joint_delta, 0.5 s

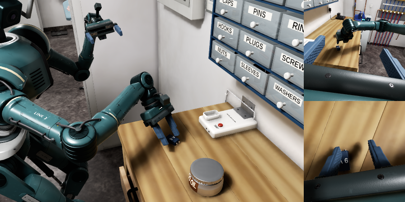R joints 74 40 -73 96 -136 103 96, 563 -279 951, 37 -43 -82, -76 -65 0, 54. L joints 36 26 5 127 -81 79 -21, 387 112 1193, 24 -97 -8, -97 -23 -12, 110. Torso joints 374. Camera 392 -993 1545, 13 84 -52, 98 -17 -3

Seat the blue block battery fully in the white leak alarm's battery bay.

R480485488453479467505500 L500500501501501500500500
